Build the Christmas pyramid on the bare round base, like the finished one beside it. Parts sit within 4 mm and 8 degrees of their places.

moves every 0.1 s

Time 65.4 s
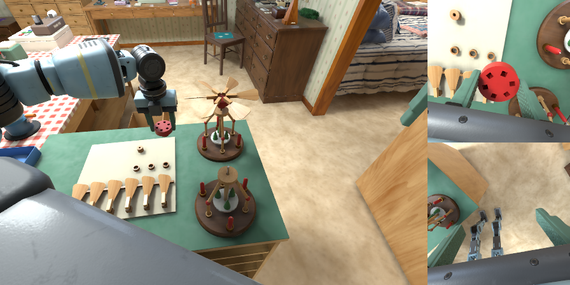C546 R597552307501600500592500461110e626517238 L461602367500600501600500506056e401542319

L534472471499506500500
L537479467500507500500
L539482466500508500500
L540485465500508500500
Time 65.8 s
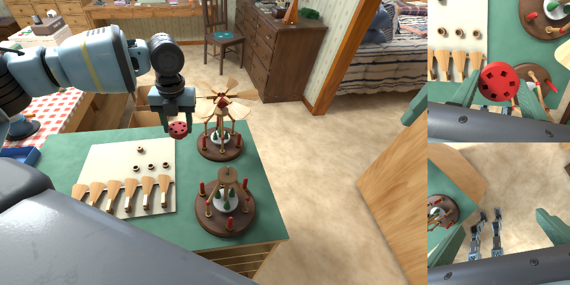C546 R597552307501600500592500461110e626517238 L477593353499600501600501495056e406539322

L540486466500508500500e523491509
L539486466499507500500e526490509
L539485466499507500500e528490508
L539485465500508500500e531491508
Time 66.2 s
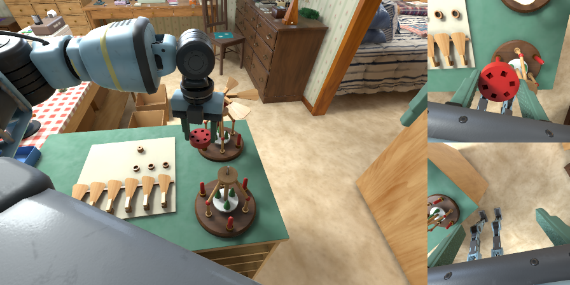C546 R597552307501600500592500461110e626517238 L492588340499600500599501486056e417535325

L539485466500508499500e533491507
L536489468499507500500e533493506
L531493473500506500500e530494504
L521504482
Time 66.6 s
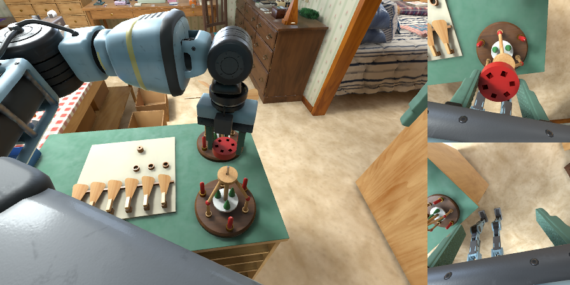C546 R597552307501600500592500461110e626517238 L507583327499600501597501475056e431531328

L510514491500502499500
L503515497
L500511500
hold
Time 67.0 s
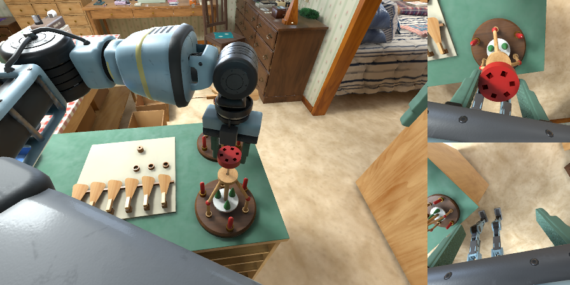C546 R597552307501600500592500461110e626517238 L510588324500600501596500474056e433534328

L500502500
hold
hold
L500501500
L500502500
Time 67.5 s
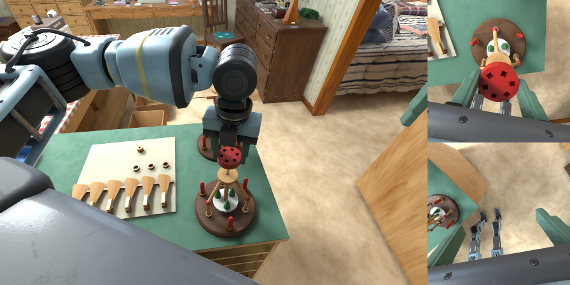C546 R597552307501600500592500461110e626517238 L510589324500600501596500474056e433534329

L499503500499499500500
L499504500
L500504500
L500504500
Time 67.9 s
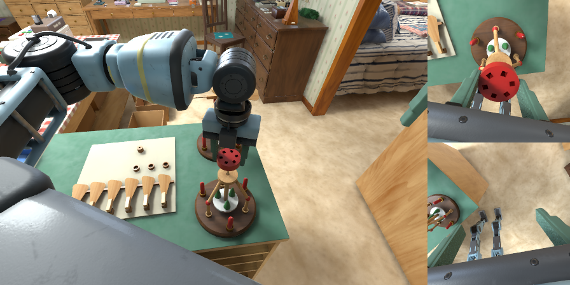C546 R597552307501600500592500461110e626517238 L510591324500600500597500475056e433535329

L500504500
L500504500
hold
hold
hold
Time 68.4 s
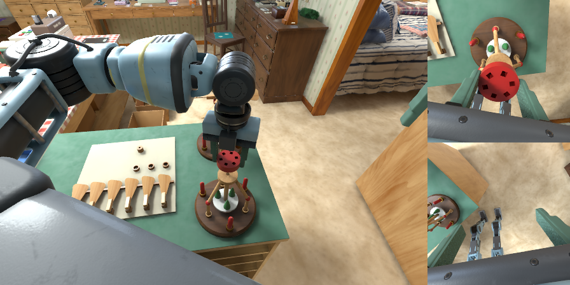C546 R597552307501600500592500461110e626517238 L510592324500600500597500475056e433536329

L500504500
L500508500
L500508500
L500506500
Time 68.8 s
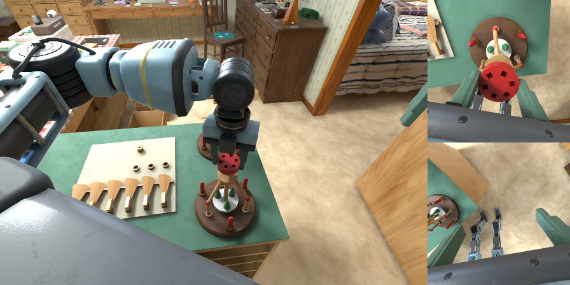C546 R597552307501600500592500461110e626517238 L510594324500600500597500475056e433538329

L500504500
L500502500500500500514
hold
hold
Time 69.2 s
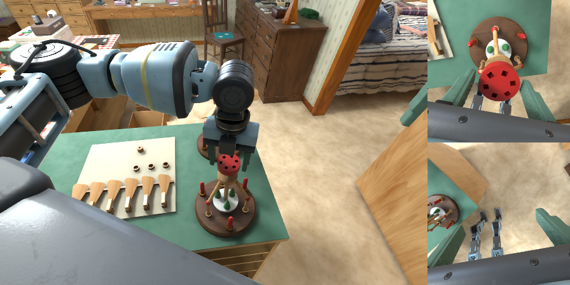C546 R597552307501600500592500461110e626517238 L510595324500600500597500475070e433538329

hold
L500499500
L500494500
L499486500
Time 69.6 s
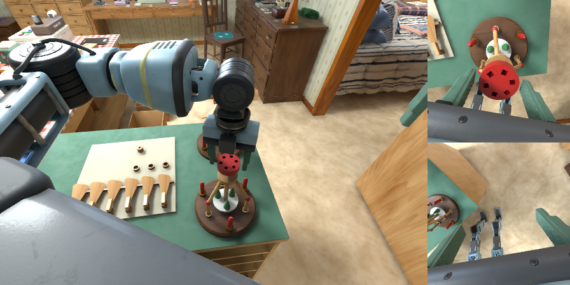C546 R597552307501600500592500461110e626517238 L510595324500600500597500475070e433538329

L497476500
L492470501500499500500e493482497
L476476502500495501500
L461487503500491501500
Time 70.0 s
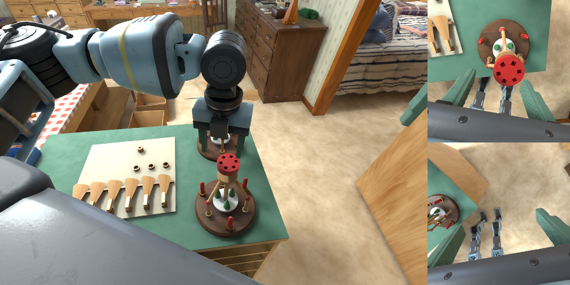C546 R598552307500600500592500462110e626517238 L505584325500600501597501477070e428532328

L452502503500489500500
L452511504500489500460
L458525503500490500500
L466536502500492500500
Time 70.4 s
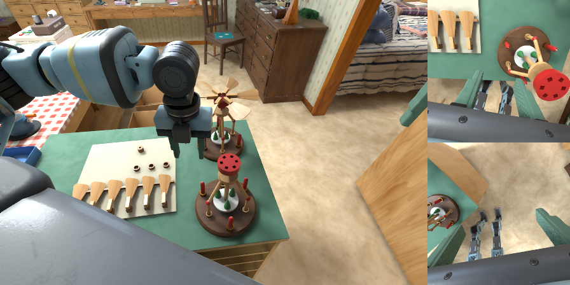C546 R598553307501600500592500461110e626517238 L486589326500600501600500493048e409536323

L471543502500493501500e473517489
L473544502500494501500e477516489
L474545502500495500500e479517488
L475545502500495500500
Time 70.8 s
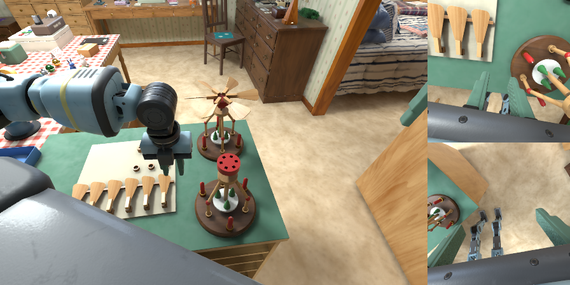C546 R598552307501600500592500462110e626517238 L472610327499600500600501503030e398543318

L475545502500494500500
L475545502500494500500
L478542501500495500500
L483538501500496500500
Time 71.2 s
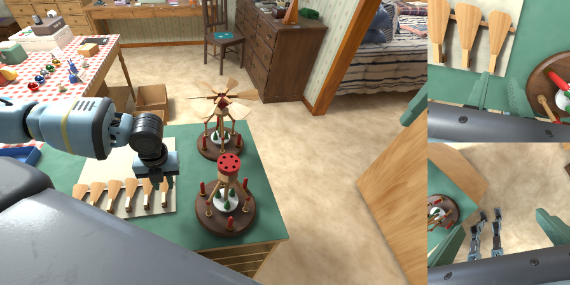C546 R598553307501600500592500461110e626517238 L464627328499600500599501510030e392551313

L489530501500497500500
L493522500
L496514500e501502501
L498508500
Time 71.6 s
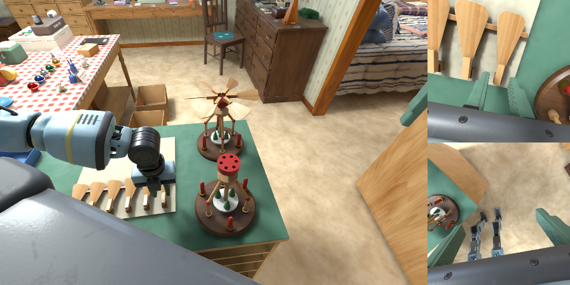C546 R597552307501600500592500461110e626517238 L460637328499600500599501513030e390554311

L500504500
hold
L500500500
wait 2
L501504501500499500500
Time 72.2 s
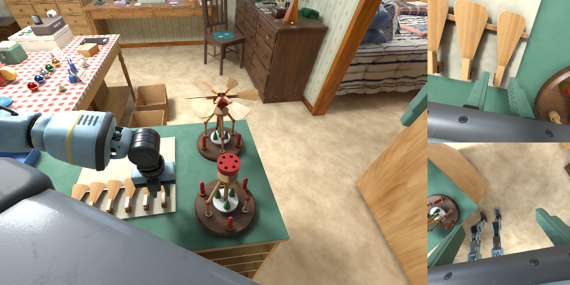C546 R597552307501600500592500461110e626517238 L460637328499600500599501513030e391554312

L501509501
L501512500
L501512500
L500510500
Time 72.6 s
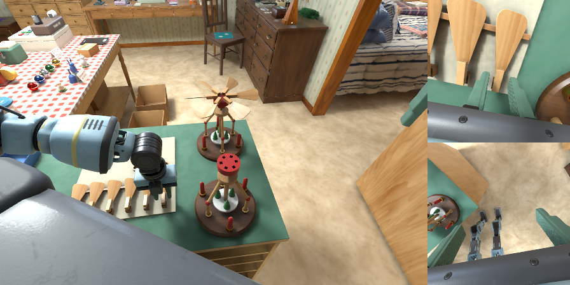C546 R597552307501600500592500461110e626517238 L460641328499600500599501514030e392556312

L500506500
hold
L500501500
L500500500501500500470
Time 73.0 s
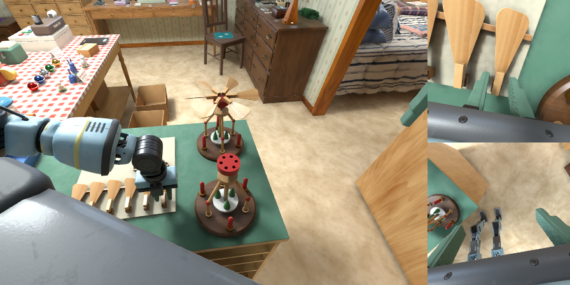C546 R597552307501600500592500461110e626517238 L460643328499600500599501514030e392557313

hold
hold
hold
hold
hold
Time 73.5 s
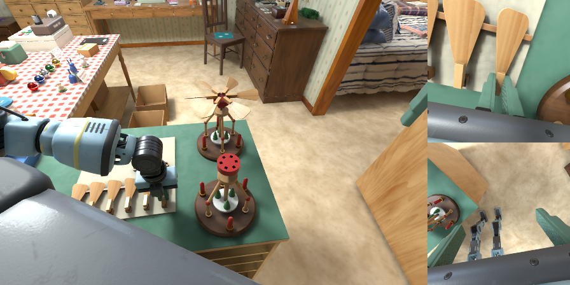C546 R597552307501600500592500461110e626517238 L460643328499600501599501514011e392557312

L500494500
L500486500
L502477500500499500500
L506470501500498500500
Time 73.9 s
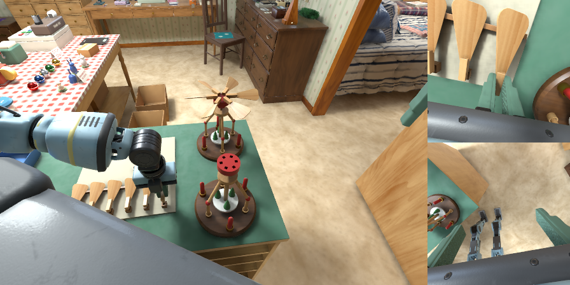C546 R597552307501600500592500461110e626517238 L461638328499600501599500514011e391555312

L514462501499495500500e505485506
L522456502499493500500
L529453502500491500500
L532453503500490500500
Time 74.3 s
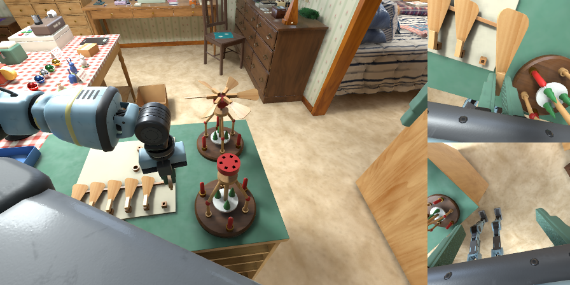C546 R597552307501600500592500461110e626517238 L471617329500600500597500526011e395548315

L533454503500490500500
L533454503500490501500e529481516
L533455503500490500500e530478514
L533454503500489500500
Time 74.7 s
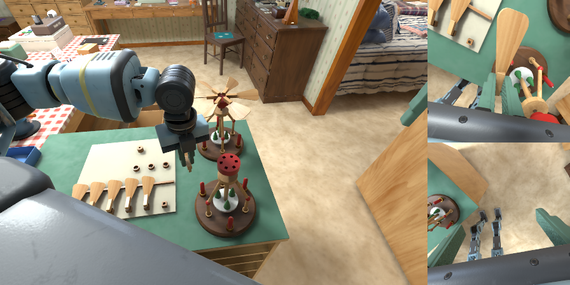C546 R597552307501600500592500461110e626517238 L483600330499600501592500538011e407541322

L533455502500489500500
L533456502500490500500
L534464503500490500500
L532476503500490500500
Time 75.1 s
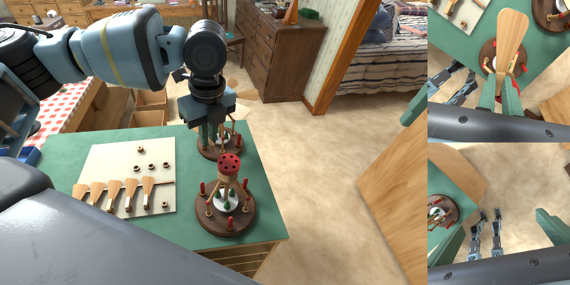C546 R598552307501600500592500461110e626517238 L499581331499600500584501554011e421533326

L523496502500492500500
L514511501
L505516501500498499500
L501511500
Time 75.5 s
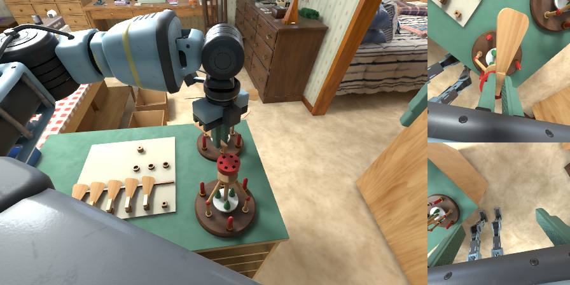C546 R597552307501600500592500461110e626517238 L504584332499600500580500559011e428533328

L500505500
L500502500
hold
hold
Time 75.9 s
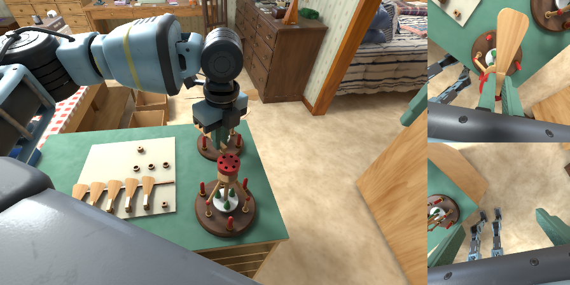C546 R597552307501600500592500461110e626517238 L504585332500600500581500559011e428534328

L500502499
L500505499e501498500
L500506499501499501500
L500505499
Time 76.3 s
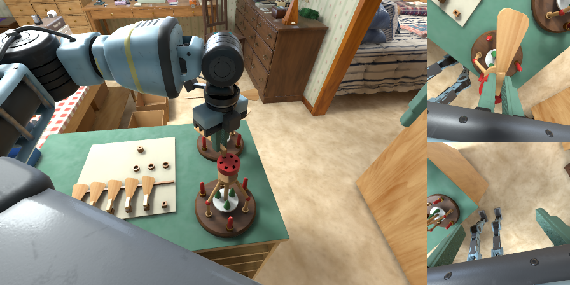C546 R597552307501600500592500461110e626517238 L504587331499600501580500560011e428534328

L500505500500500500500
L499505501
L499504501
L500503500
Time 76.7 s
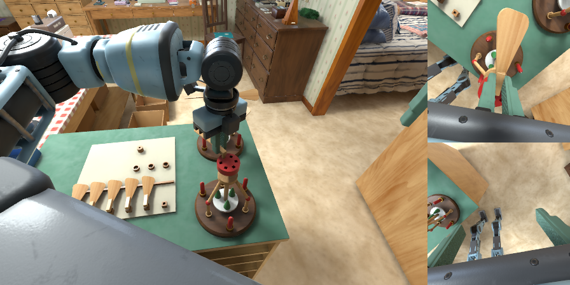C546 R597552307501600500592500461110e626517238 L504589332499600501580500560011e428535328

L500502500
hold
hold
L500503500499500499500
L500505500498500498500
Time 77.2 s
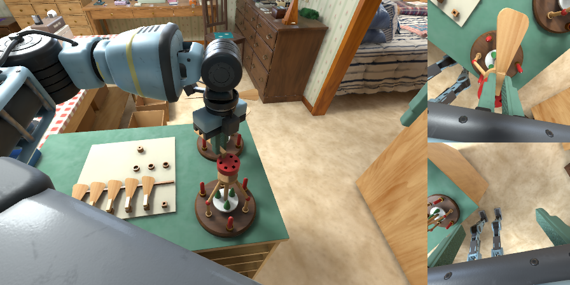C546 R597552307501600500592500461110e626517238 L504589332499600501580500560011e428535328

L500506500497500498500
L500504501
L500503501499500499500
L500501500499500499513
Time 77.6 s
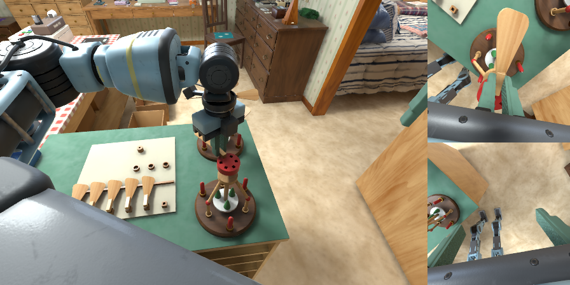C546 R597552307501600500592500461110e626517238 L504591332502600498580500560011e427537328

hold
hold
hold
hold
L500494500
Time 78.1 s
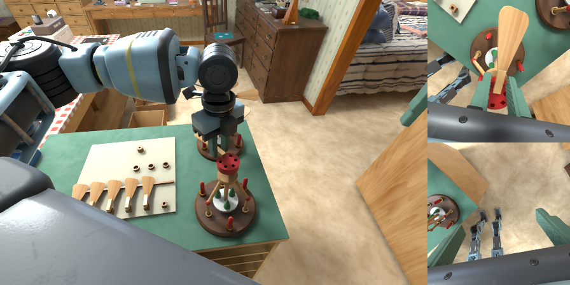C546 R597552307501600500592500461110e626517238 L504592332502600497580500560024e426537328

L499486500
L493478499500502500500
L484475499500504500500
L470484497501507500500
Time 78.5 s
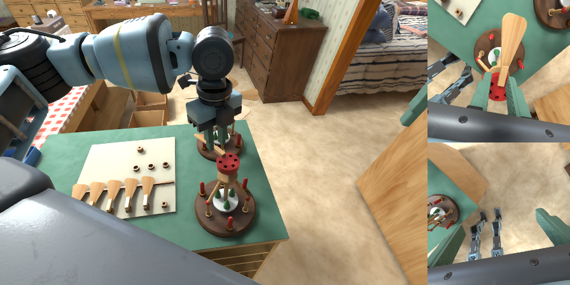C546 R597552307500600500592500461110e626517238 L502585331502600497581500558024e423534327

L458498496501510501500
L455515496501511501500
L458527497501511501506e462511486
L462536497500510501500e465514485
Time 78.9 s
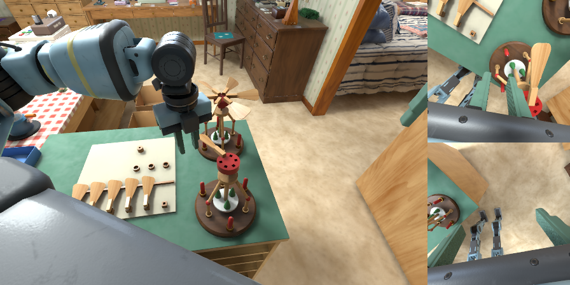C546 R597552307501600500592500461110e626517238 L485586330501600498589500546025e407537322

L465539496500509501500e468516484
L467540496501508500500e470516483
L467541497501508500500
L466541497500508501500
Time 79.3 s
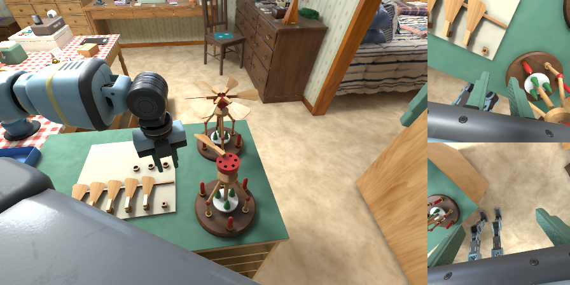C546 R597552307500600500592500461110e626517238 L470603328500600499594500534030e393544314

L466540497501508501500
L467540497501509500500
L468540497501508500500
L471538498501507500500
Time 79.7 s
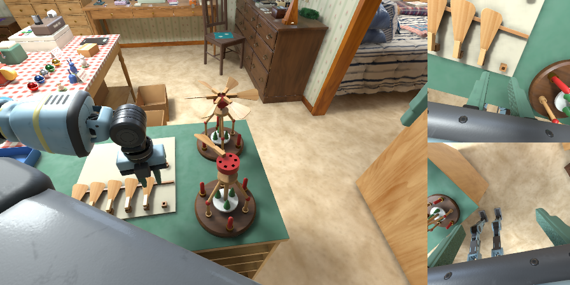C546 R597552307501600500592500461110e626517238 L454623327500600500598501520030e383549306

L476535498501506500500
L484528499
L491521499500502500500
L496514499
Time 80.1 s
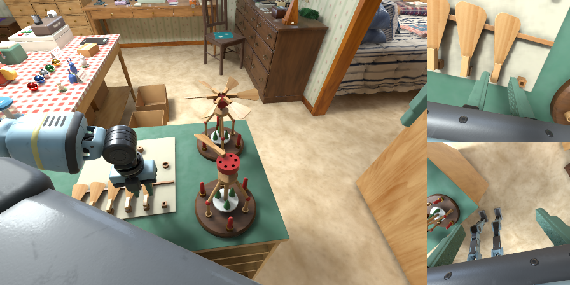C546 R597552307501600500592500461110e626517238 L447635326500600500599500514030e380552302

L498509500e502499502
hold
hold
hold
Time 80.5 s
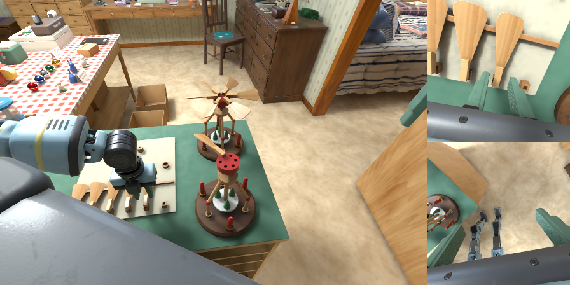C546 R597552307501600500592500461110e626517238 L446638327500600500599500514030e380552303

hold
L500505499500500501500
L500509499
L500512499
L500512500
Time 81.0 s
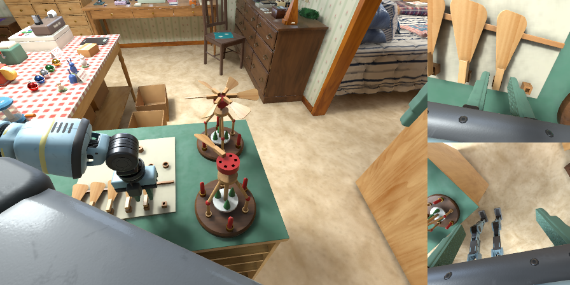C546 R597552307501600500592500461110e626517238 L446641326499600500599501514030e381553303

L501510500
L500506500
L500503501
hold
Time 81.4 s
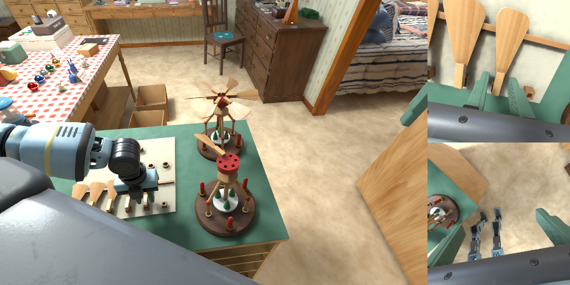C546 R597552307501600500592500461110e626517238 L446644326499600500599501514030e382554304

L500500500
L500499500500500500470
hold
hold
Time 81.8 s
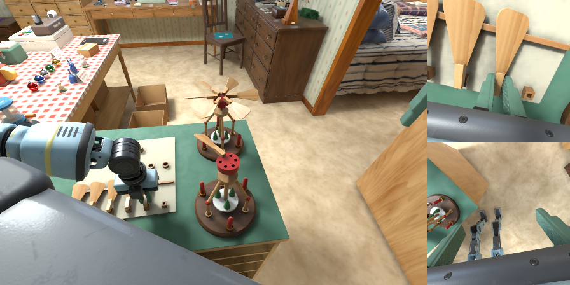C546 R597552307501600500592500461110e626517238 L446644326499600500599501514014e382554304

L500500500
hold
hold
L500494500
L500487500
